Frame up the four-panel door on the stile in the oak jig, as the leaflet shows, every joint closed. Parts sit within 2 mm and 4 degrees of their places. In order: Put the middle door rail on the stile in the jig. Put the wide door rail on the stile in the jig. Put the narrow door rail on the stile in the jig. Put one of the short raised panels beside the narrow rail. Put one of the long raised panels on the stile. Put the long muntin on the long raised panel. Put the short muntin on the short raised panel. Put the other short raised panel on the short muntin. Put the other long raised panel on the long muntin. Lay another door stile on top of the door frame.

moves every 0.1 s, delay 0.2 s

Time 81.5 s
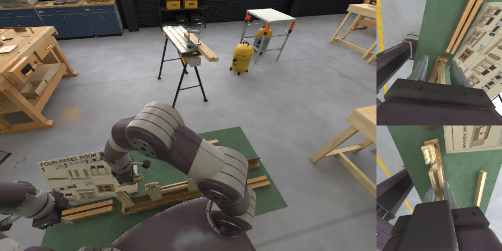C548 R443664312499600500477500597023e488555296 L391661280501600500459500591054e423546257

R503514496
R502513499
R501512500
R501512500
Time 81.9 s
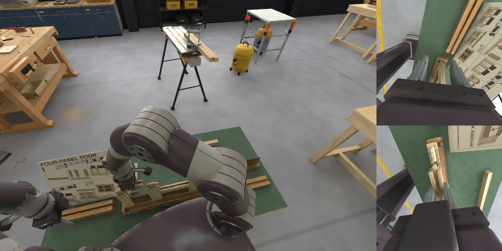C548 R444669310499600499477500597023e486557296 L391661280501600500459500591054e423546257

R501512499
R502512499
R502513500
R502512500
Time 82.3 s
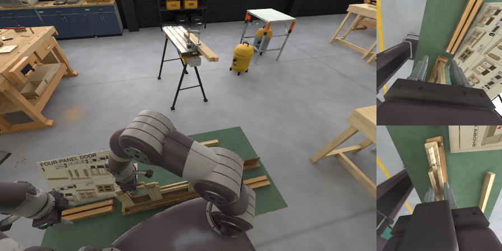C548 R444675310499600499477501597023e483560296 L391661280501600500459500591054e423546257

hold
hold
R501499500
hold
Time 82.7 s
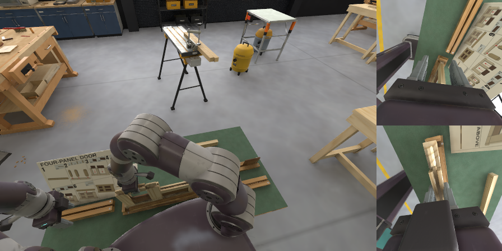C548 R444679310499600499477500597023e481563297 L391661280501600500459500591054e423546257

R501502499
R501512499
R501524500
R501533500
R502536500
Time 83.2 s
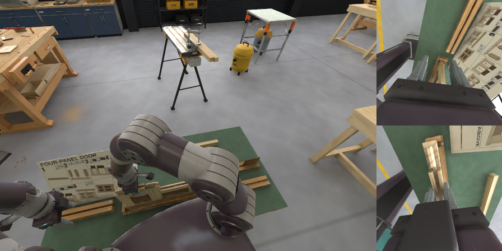C548 R444681310499600499477501597023e480565298 L391661280501600500459500591054e423546257

R502532500
R502526500
R502520499
R502515499
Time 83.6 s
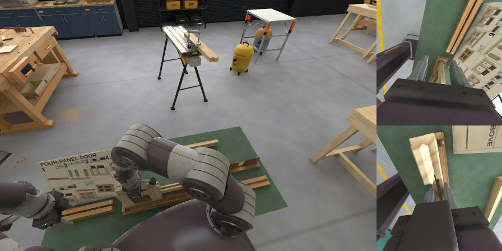C548 R444695310500600499477501597023e474575300 L391661280501600500459500591054e423546257

R502508499
hold
hold
hold
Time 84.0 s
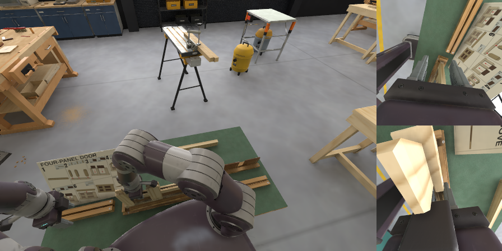C548 R444701310500600500477500597023e471580301 L391661280501600500459500591054e422546258

R501503500499500501531
R501501500
R501500500
hold
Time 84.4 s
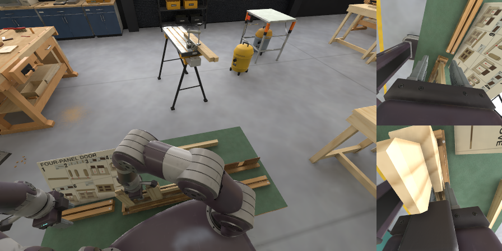C548 R444701310500600499477501597054e472580301 L391661280501600500459500591054e423546257

hold
hold
hold
hold
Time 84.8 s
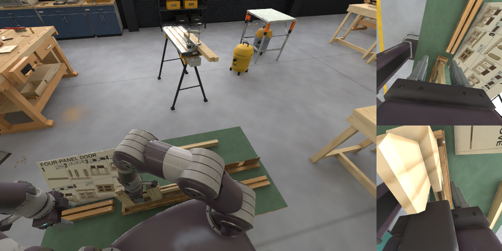C548 R444701310499600499477501597054e472580301 L391661280501600500459500591054e423546257

R501483500
R502466500
R504453500
R508449500
R522454503
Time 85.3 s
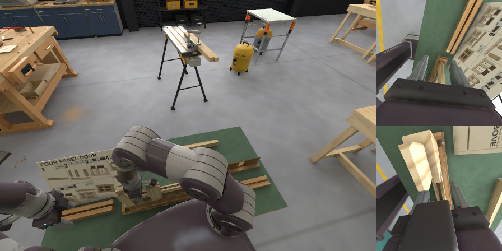C548 R444695310499600499477501597054e475575300 L391661280501600500459500591054e423546257

R538464506
R550477508
R555486509
R556493509
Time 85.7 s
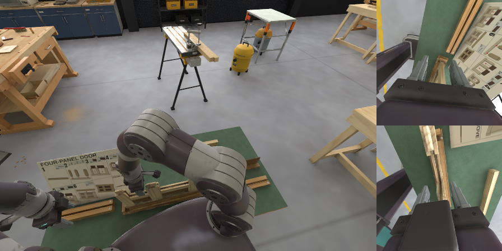C548 R454675312498600499477500597054e491556298 L391661280501600500459500591054e423546258

R557497509
R558499511
R558500512501500498500
R557501512
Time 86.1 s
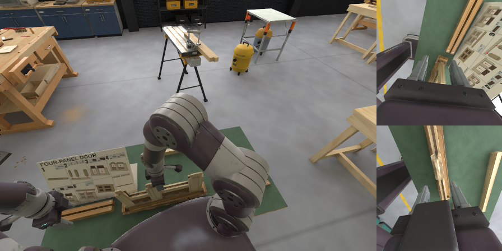C548 R474672315498600499477501597054e500552300 L391661280501600500459500591054e422546257

R557501513
R557502514
R556503515
R556505516
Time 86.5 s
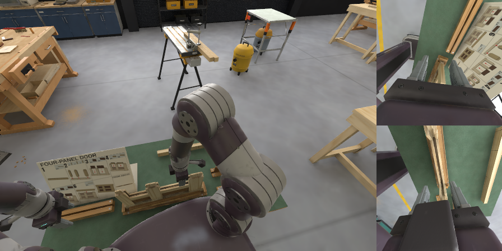C548 R500673322498600499477501597054e516549305 L391661280501600500459500591054e422546257

R557507517
R556509519
R556511519501501497500
R555513519
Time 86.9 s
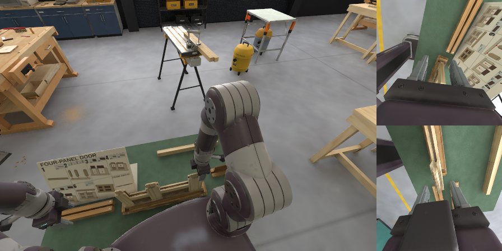C548 R521675329497600498477501597054e529551311 L391661280501600500459500591054e422546257

R553514520
R552515521
R552516521
R552517521
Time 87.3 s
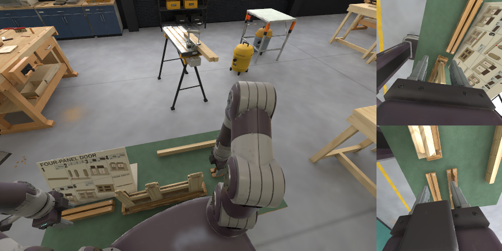C548 R543681338498600499478501597054e542557320 L391661280501600500459500591054e422546257

R551518521
R550519521
R549519521500500498500
R549519522
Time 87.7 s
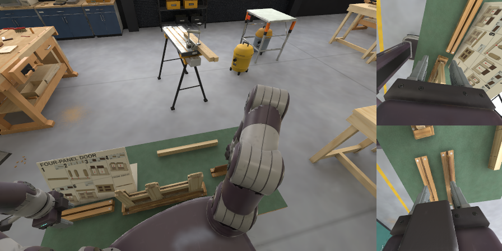C548 R563688347498600499478501597054e556566327 L391661280501600500459500591054e422546257

R549520522
R549521522
R547520522
R544519520
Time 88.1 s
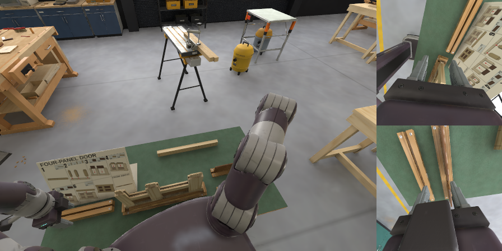C548 R580696355498600498478501597054e565575331 L391661280501600500459500591054e422546257

R540518518
R533515515
R525511512
R514505506
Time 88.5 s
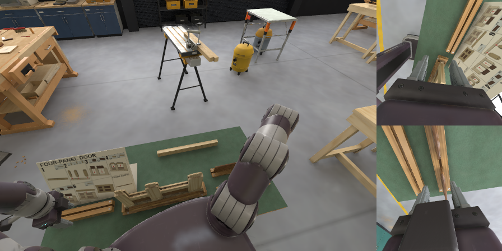C548 R600705365499600498477501597054e577591335 L391661280501600500459500591054e422546257

R505501501
hold
hold
hold
